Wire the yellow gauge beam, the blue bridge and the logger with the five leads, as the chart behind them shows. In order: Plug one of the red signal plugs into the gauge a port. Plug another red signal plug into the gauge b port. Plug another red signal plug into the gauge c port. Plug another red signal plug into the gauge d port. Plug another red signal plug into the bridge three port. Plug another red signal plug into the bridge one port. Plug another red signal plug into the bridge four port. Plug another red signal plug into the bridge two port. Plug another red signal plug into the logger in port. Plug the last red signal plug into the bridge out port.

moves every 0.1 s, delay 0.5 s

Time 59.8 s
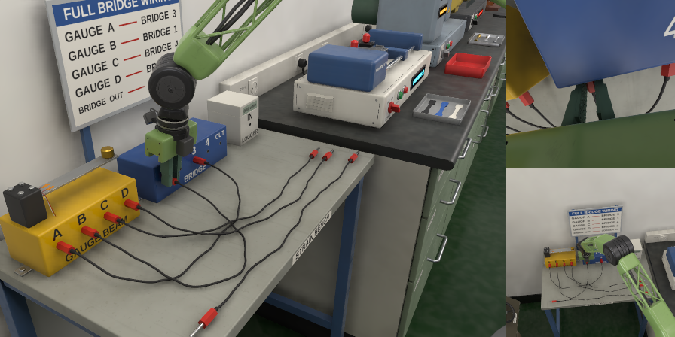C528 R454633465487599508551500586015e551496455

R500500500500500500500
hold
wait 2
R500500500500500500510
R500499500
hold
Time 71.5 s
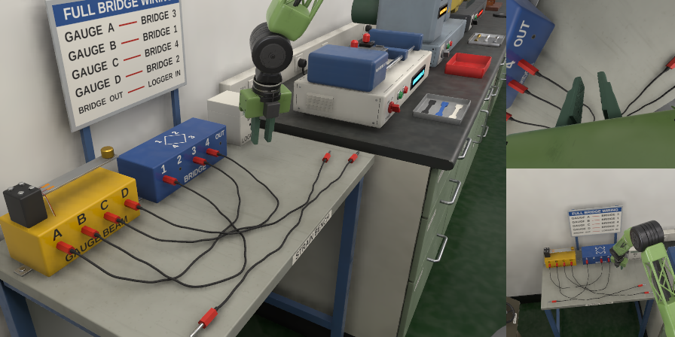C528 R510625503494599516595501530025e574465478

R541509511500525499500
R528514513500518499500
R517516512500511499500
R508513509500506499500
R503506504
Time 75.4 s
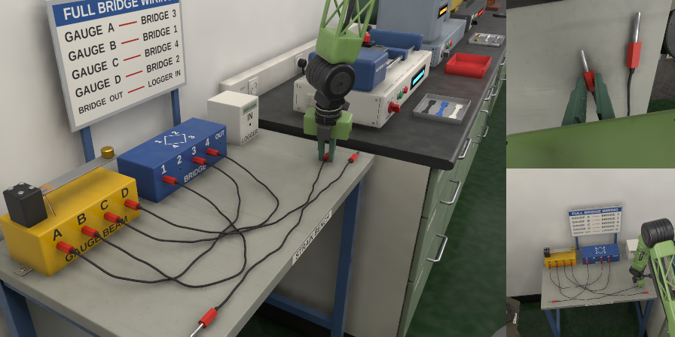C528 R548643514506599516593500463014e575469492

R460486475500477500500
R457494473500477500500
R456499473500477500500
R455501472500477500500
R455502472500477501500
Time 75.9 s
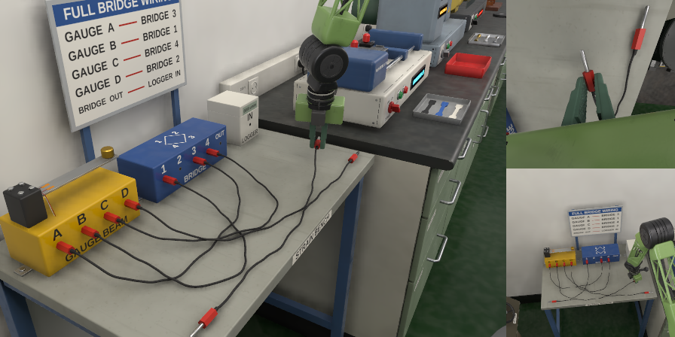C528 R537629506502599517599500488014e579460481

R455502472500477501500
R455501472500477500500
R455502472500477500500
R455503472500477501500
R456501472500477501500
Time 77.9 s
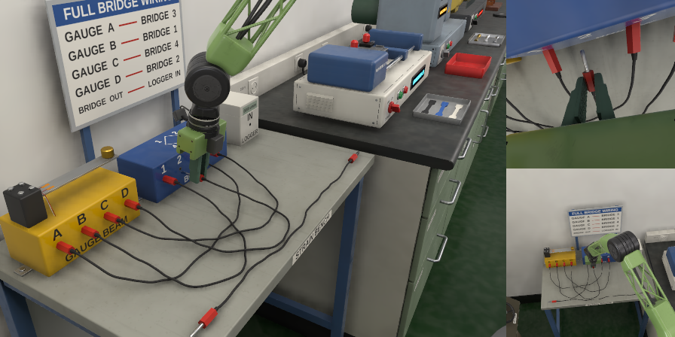C528 R469633469485598509551500586014e556486457

R498500505
R495500504
R492499505
R490500506
R489500507
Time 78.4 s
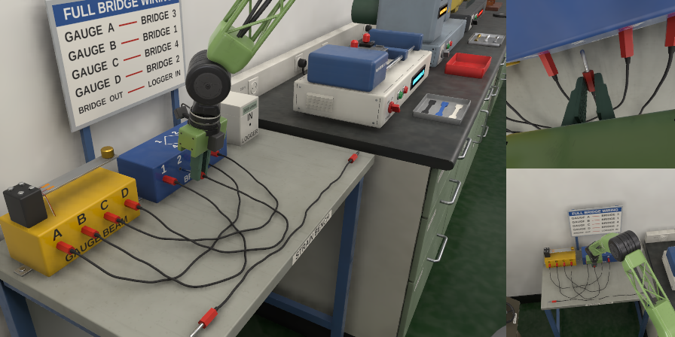C528 R469633472485599509551500586014e556486459

R489500507
R487500508
R487500508
R486500509
R489500506
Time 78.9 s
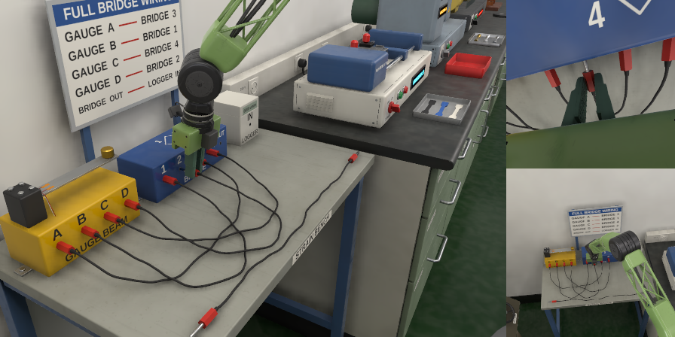C528 R465633474486599509551500586014e555489461

R494500504
R498500501
R501500500
R502500500
hold
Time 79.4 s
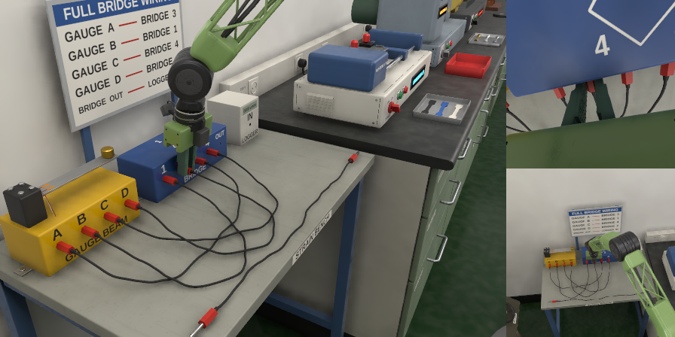C528 R461633477487599508551499586015e553492462

R502499500
hold
R500500500500500500500
hold
hold
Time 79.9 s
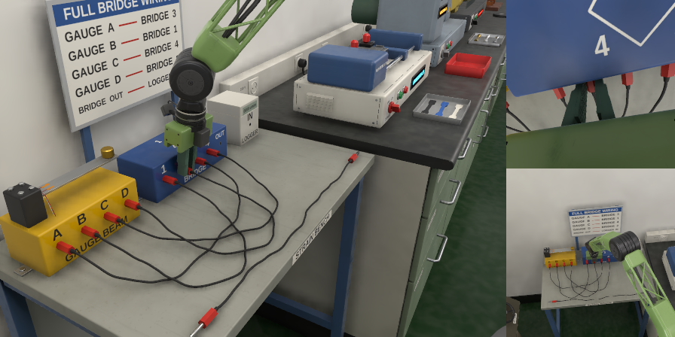C528 R461633477485599509551500586014e554491462

hold
R500500500500500500510
R501499500
hold
R501499500
hold
R501499500
R501497500
R504492500500502500500
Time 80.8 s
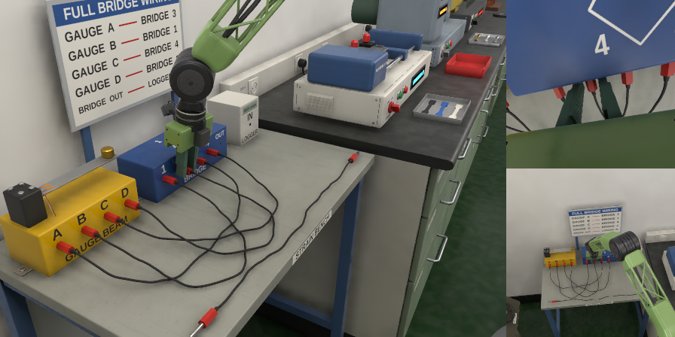C528 R461633476485599509551500586025e554491462

R508488500500504500500
R520486502500508500500
R534486505500514500500
R545488509500519500500
R552493512500522500500
R556498516500525499500
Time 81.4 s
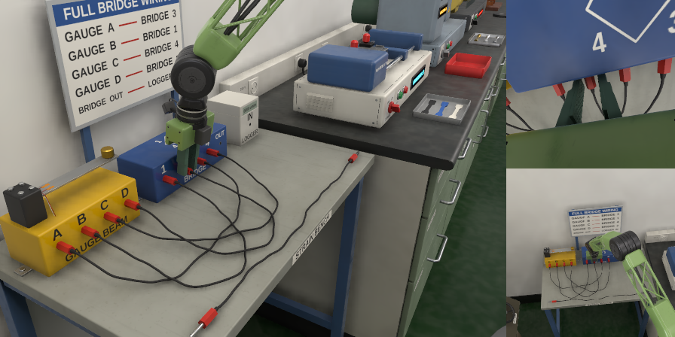C528 R463630477485599509553500585025e556487462

R559499518500526499500
R559501519500526499500
R559501520500526499500
R559501519500526500500
R560502519500526500500
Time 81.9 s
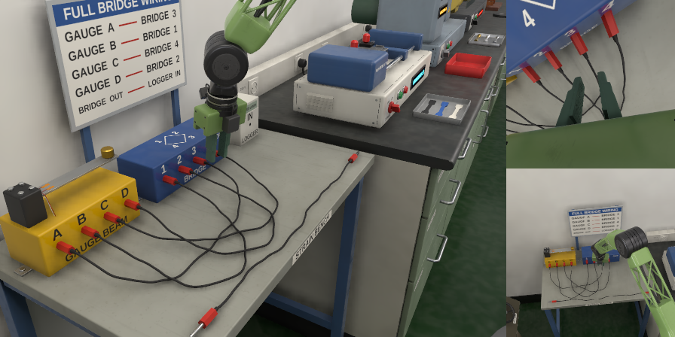C528 R485625481488598513577501564025e566472464

R560501519500526499500
R559501520500527499500
R559501520500527499500
R559502520500526499500
R554504519500524499500
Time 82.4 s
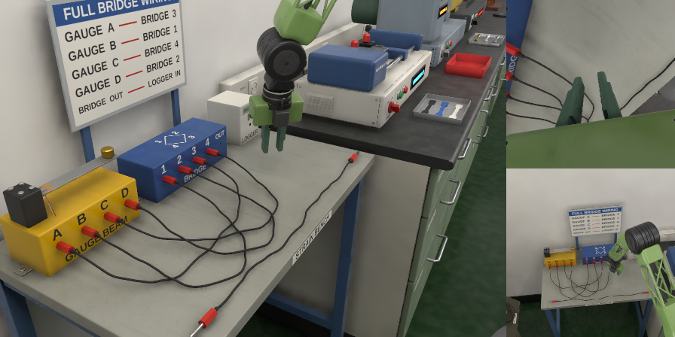C528 R518625492496598517598501519025e576461472

R549507518500522499500
R536513517500516499500
R522516515500510499500
R510514511
R504508506501502500500
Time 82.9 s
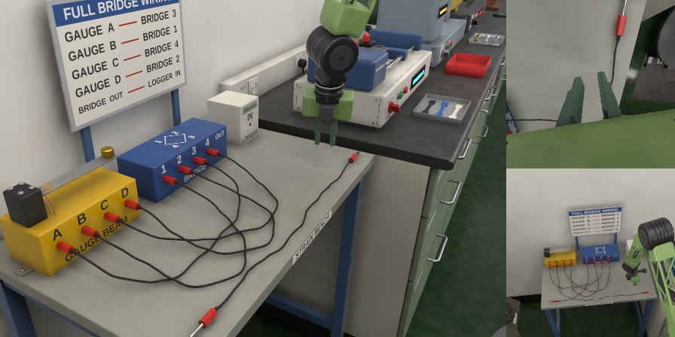C528 R550626503505599516595501469025e585454483

R502503502
hold
hold
R500507501
R500513502
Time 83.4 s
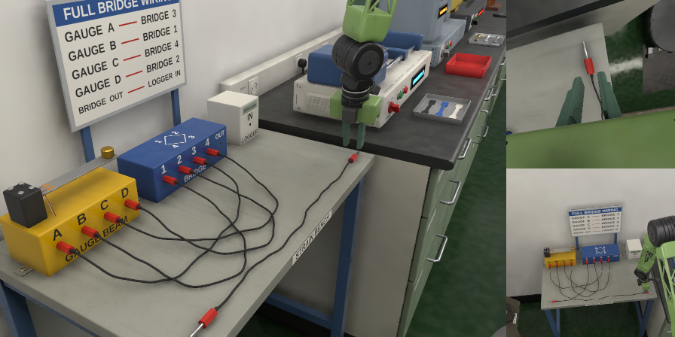C528 R564632511509599515586500450025e585458492

R501517503499501500500
R501517503
R501516503
R501513502
R501508501
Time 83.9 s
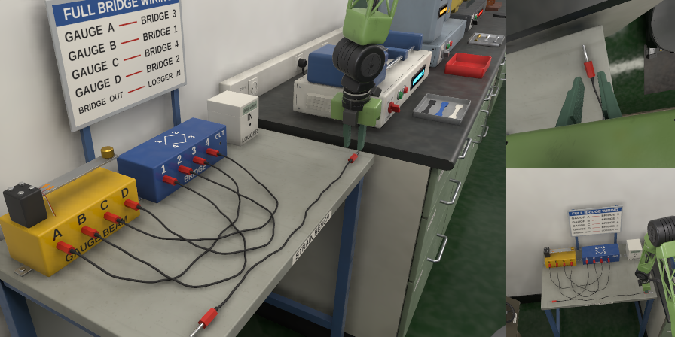C528 R565635512509598515586500449025e583461493

R500505501
R500502500
R500502500
hold
hold
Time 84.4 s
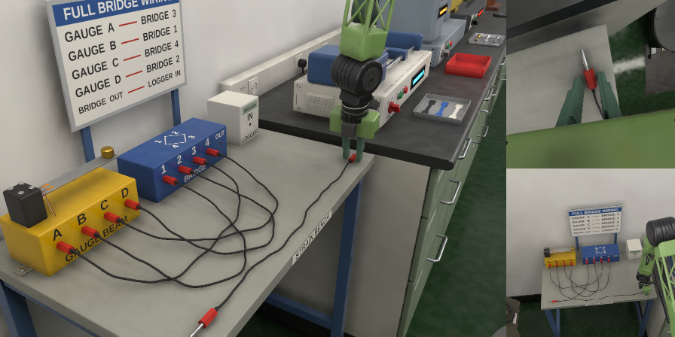C528 R565643513509599514586500448025e578467496

R500502500500500499490
R500502500500500499490
R500502500500500500482
hold
hold
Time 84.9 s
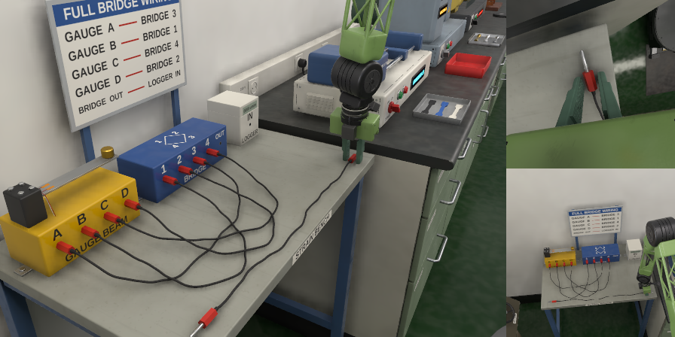C528 R565644513509599514586500448024e578467496

hold
R500499500
R500497500500499500500
R498491500500496500500
R495484500500492499500
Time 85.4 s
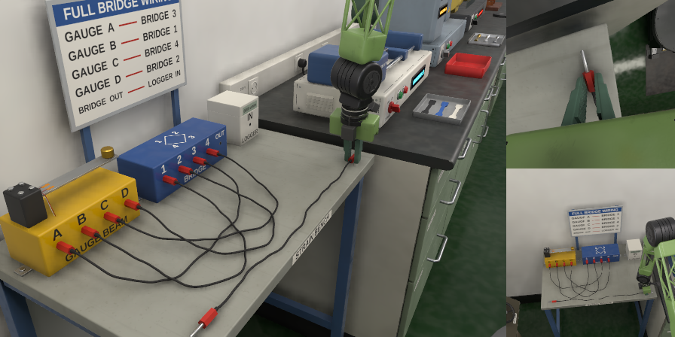C528 R565644513509599515585500448015e578468496

R490480502500488499500
R483478505500483499500
R479478508499479498500
R476480510499476498500
R472482512499474499500
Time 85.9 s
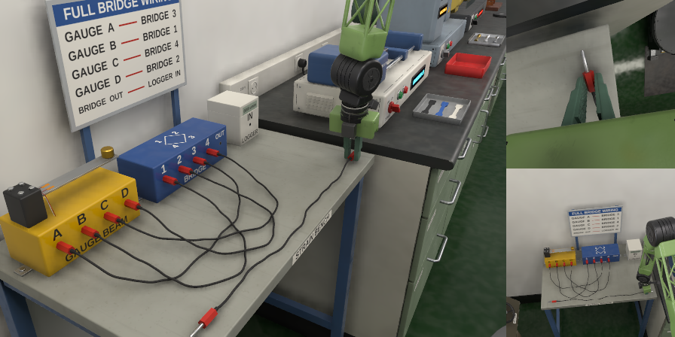C528 R564640513509598515589499454014e580464495

R468487513500472498500
R463494516500470498500
R459499517501468498500
R458502518501467498500
R457502518501467498500
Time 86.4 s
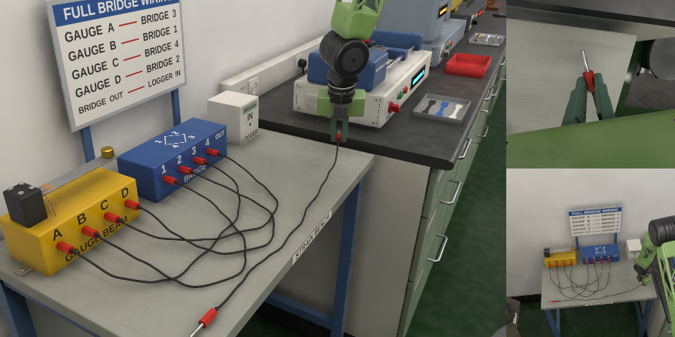C528 R552629517505599517600496493014e586458493

R457502519501468498500
R459503517502469499500
R462506516502472499500
R469509515501478499500
R476511513501485500500
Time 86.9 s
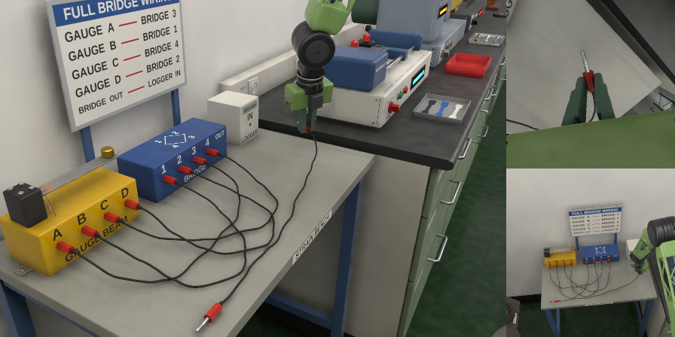C528 R530628527499598519586491550014e581463495

R485509509501491500500
R492506505501496500500
R497503502500498500500
hold
hold
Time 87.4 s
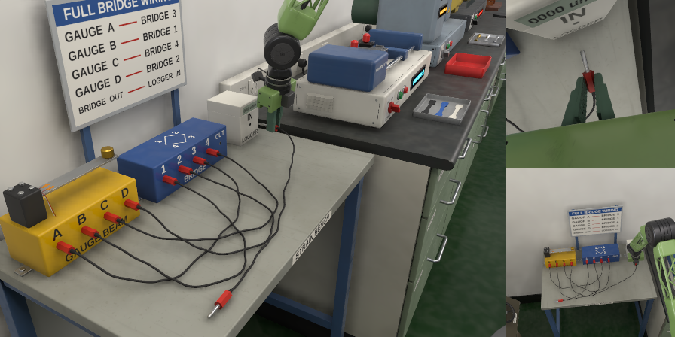C528 R511631535493598519554488583014e575473499

R500500500
hold
hold
hold
R500500504
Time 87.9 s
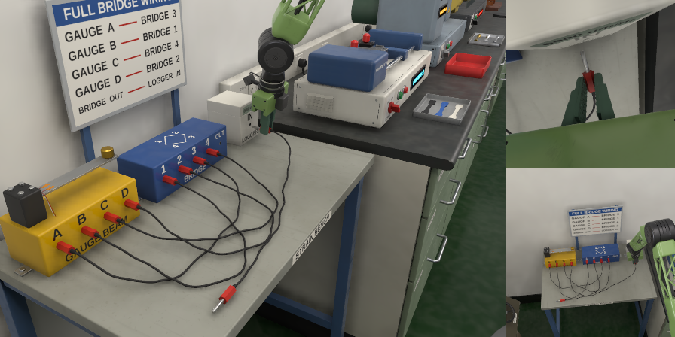C528 R509633536492598519551488585014e573475500

R501500508
R500500508500500501500
R497499505
R494500504
R492500505
R491500506
R489500506
R488500507
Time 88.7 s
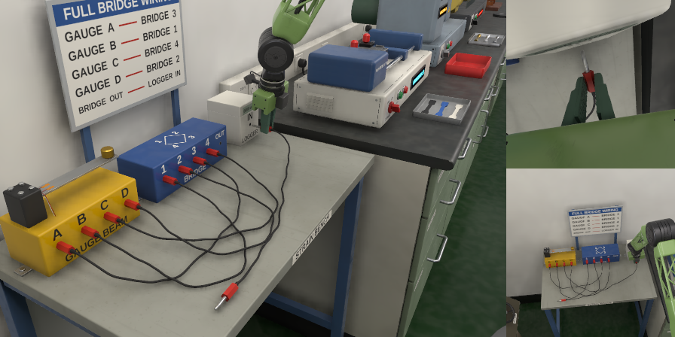C528 R509633539491598519551488585014e574476502

R488500508
R487500508
R487500508
R491500505
R493500504
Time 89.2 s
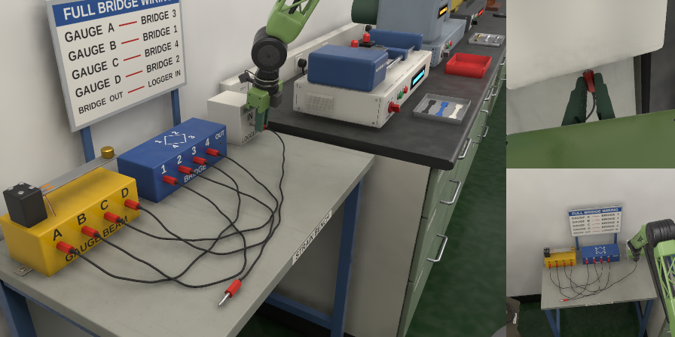C528 R504633542492598519551488585014e572479503

R496500502
R500500500
hold
hold
R501499500501500500510
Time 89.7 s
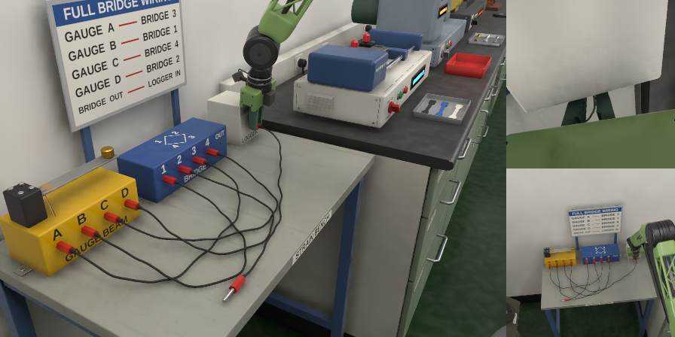C528 R501633543493598518551488585014e571480504

hold
hold
hold
hold
R500499499
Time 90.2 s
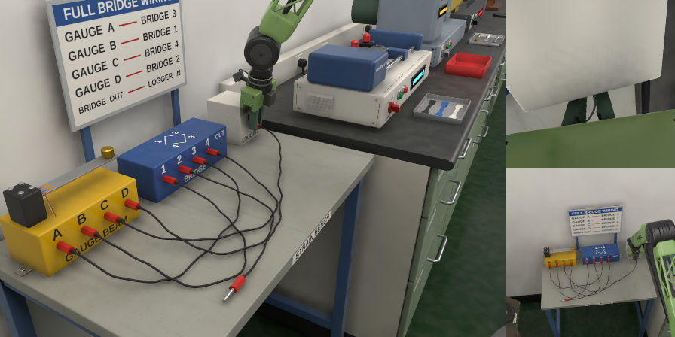C528 R501633543492598519551488585014e571480503

R500496498
R501490494500499500500
R502486487499496500500
R504484473499491500500
R504486460499487501500
R502490448499483501500
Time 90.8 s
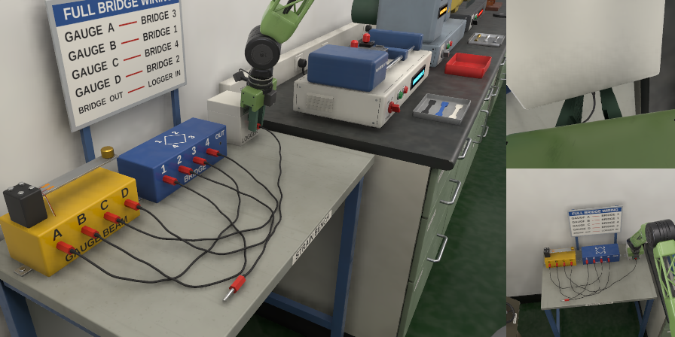C528 R501633543492598519551487585025e572479503

R500495441499480500500
R497499437498479500500
R496500435498479500500
R496501434498478500500
R495501433498478500500
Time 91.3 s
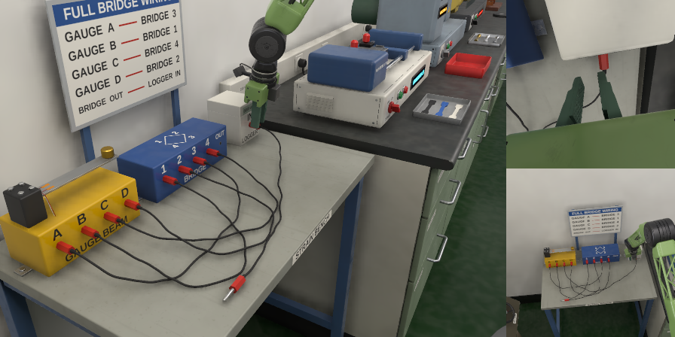C528 R503625529488598517537489592025e575470493

R495501434498478500500
R496501434498478500500
R496501434498479499500
R495501434498479499500
R495501434498478499500
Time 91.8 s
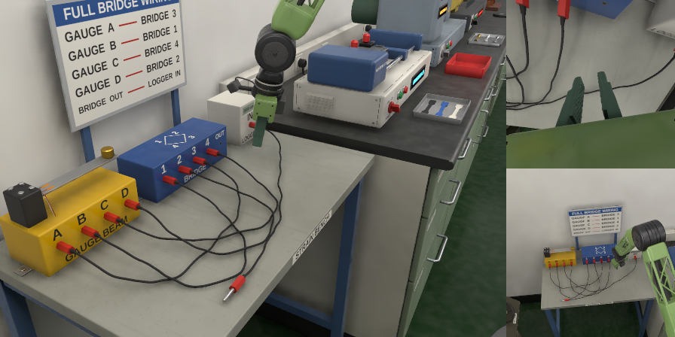C528 R501625493483598508496491600025e573465473

R496501435498478499500
R496501434498478499500
R496501434498478499500
R497501434498478499500
R496502435498479499500
